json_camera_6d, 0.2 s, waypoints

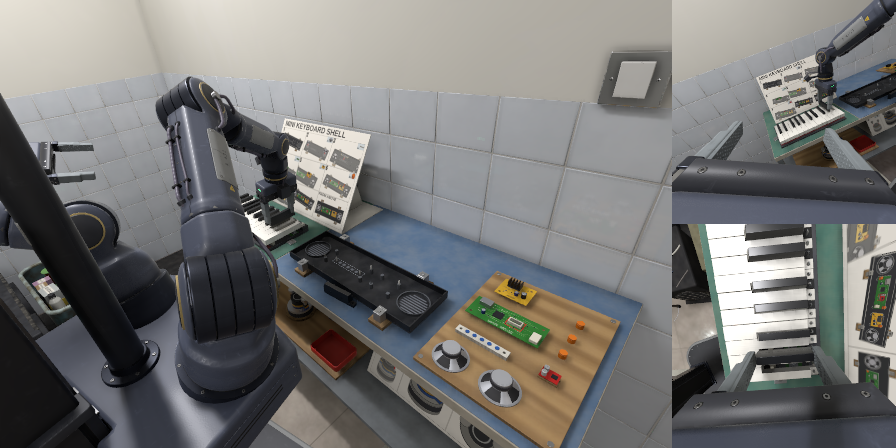R -171 -32 1038, -2 79 61, 73 -41 55, 75. L -639 -163 890, 86 -14 49, 43 72 -55, 110. Base. Camera 546, -10 -86 -51
{"right": {"position": [-0.171, -0.032, 1.038], "rotation": [-0.684, -0.457, 0.568, 0.729, -0.407, 0.551], "gripper": 0.075}, "left": {"position": [-0.639, -0.163, 0.890], "rotation": [0.277, -0.683, -0.676, 0.430, 0.717, -0.549], "gripper": 0.110}, "base": [0.000, 0.000, 0.000]}

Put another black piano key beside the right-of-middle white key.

{"right": {"position": [-0.169, -0.029, 1.041], "rotation": [-0.685, -0.459, 0.565, 0.728, -0.414, 0.547], "gripper": 0.066}, "left": {"position": [-0.639, -0.163, 0.890], "rotation": [0.277, -0.682, -0.676, 0.430, 0.718, -0.548], "gripper": 0.110}, "base": [0.000, 0.000, 0.000]}
